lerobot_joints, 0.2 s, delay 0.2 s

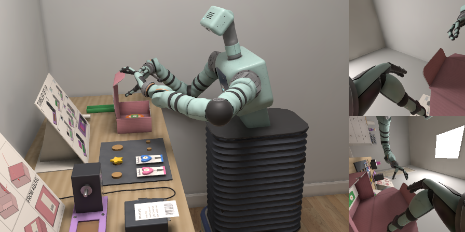R joints 33 40 10 120 117 -64 -45, 520 -165 172, 62 60 -50, -9 70 71, 81, tips 14 -10 103, 18 89 104, 3 90 105. L joints 72 80 -55 123 -44 -26 125, 578 111 244, 79 -52 -34, -8 46 -88, 81, tips 13 10 103, 18 -89 104, 3 -90 105. Torso joints 143. Base. Camera 563 1688 690, -11 -93 -36, -99 12 -3
{"right_j1.pos": 32.7, "right_j2.pos": 39.7, "right_j3.pos": 10.0, "right_j4.pos": 119.7, "right_j5.pos": 117.5, "right_j6.pos": -63.6, "right_j7.pos": -45.2, "right_grip.pos": 100, "right_thumb_x.pos": 13.9, "right_thumb_y.pos": -10.3, "right_thumb_z.pos": 103.4, "right_index_x.pos": 17.8, "right_index_y.pos": 89.1, "right_index_z.pos": 104.2, "right_middle_x.pos": 3.4, "right_middle_y.pos": 89.7, "right_middle_z.pos": 105.3, "left_j1.pos": 72.5, "left_j2.pos": 79.7, "left_j3.pos": -55.4, "left_j4.pos": 123.5, "left_j5.pos": -43.9, "left_j6.pos": -26.4, "left_j7.pos": 125.2, "left_grip.pos": 100, "left_thumb_x.pos": 12.7, "left_thumb_y.pos": 10.2, "left_thumb_z.pos": 103.2, "left_index_x.pos": 17.8, "left_index_y.pos": -89.2, "left_index_z.pos": 104.2, "left_middle_x.pos": 3.2, "left_middle_y.pos": -89.8, "left_middle_z.pos": 105.3, "t1.pos": 143.4, "forward.pos": 0.0, "left.pos": 0.0, "turn_left.pos": 0.0}

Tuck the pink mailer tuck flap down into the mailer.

{"right_j1.pos": 35.8, "right_j2.pos": 34.6, "right_j3.pos": 15.7, "right_j4.pos": 114.1, "right_j5.pos": 107.6, "right_j6.pos": -53.7, "right_j7.pos": -45.1, "right_grip.pos": 100, "right_thumb_x.pos": 12.9, "right_thumb_y.pos": -10.1, "right_thumb_z.pos": 103.3, "right_index_x.pos": 17.8, "right_index_y.pos": 89.0, "right_index_z.pos": 104.3, "right_middle_x.pos": 3.4, "right_middle_y.pos": 89.6, "right_middle_z.pos": 105.3, "left_j1.pos": 67.5, "left_j2.pos": 70.3, "left_j3.pos": -48.8, "left_j4.pos": 109.5, "left_j5.pos": -73.4, "left_j6.pos": -13.1, "left_j7.pos": 139.0, "left_grip.pos": 100, "left_thumb_x.pos": 12.7, "left_thumb_y.pos": 9.6, "left_thumb_z.pos": 103.8, "left_index_x.pos": 17.8, "left_index_y.pos": -88.7, "left_index_z.pos": 104.7, "left_middle_x.pos": 3.9, "left_middle_y.pos": -89.8, "left_middle_z.pos": 105.4, "t1.pos": 142.7, "forward.pos": 0.1, "left.pos": -0.2, "turn_left.pos": 0.0}
